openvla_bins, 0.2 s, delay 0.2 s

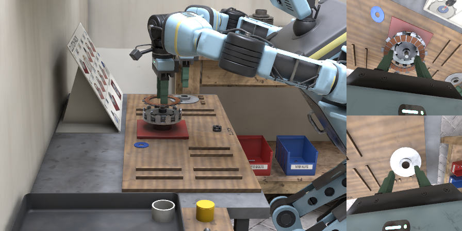R 40 -119 2026, -3 95 31, -6 -31 95, 52. L -32 -53 1690, -2 95 31, -18 -30 94, 55. Base. Camera 1374, 3 -95 -31

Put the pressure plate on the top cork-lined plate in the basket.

128 129 129 128 128 128 121 128 129 128 128 128 128 140 128 128 128
